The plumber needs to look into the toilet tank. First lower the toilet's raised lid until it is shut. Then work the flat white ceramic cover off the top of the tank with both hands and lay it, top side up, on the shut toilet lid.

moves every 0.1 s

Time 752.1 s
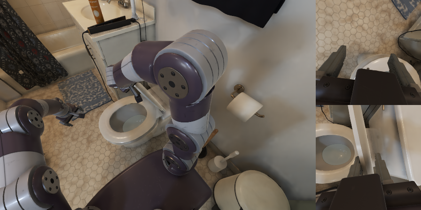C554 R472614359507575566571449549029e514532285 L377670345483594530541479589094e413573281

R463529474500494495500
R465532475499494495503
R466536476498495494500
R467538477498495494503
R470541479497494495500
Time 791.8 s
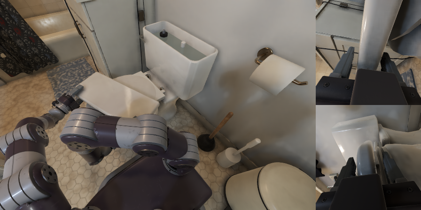C554 R477639321573500569500600500060e456575281 L394640373546500589500600500060e400597281

R481500480500500500503 L488499475500500500503
R475499475500501500508 L484499468500500501508
R472495473 L482495465
R473490474500500500514 L482490465500501500514
R477481478 L485481470
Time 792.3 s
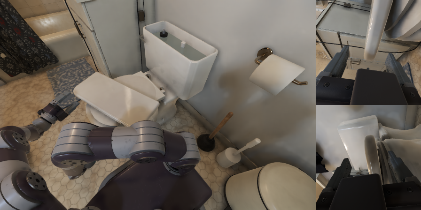C554 R464636308573500568500600500082e454577272 L385637356546500589500600500082e395590272

R483473483500500500507 L489473478500501500507
R488472488 L493471484
R491478492 L495478489
R495487496 L497487493
hold
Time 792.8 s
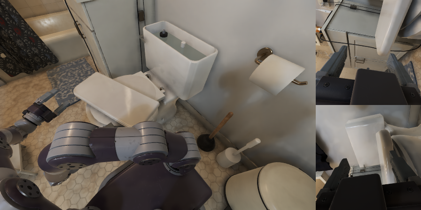C554 R458625303573500568500600500089e457571269 L381625350546500589500600500089e394581265

hold
hold
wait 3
L501500501
hold
hold
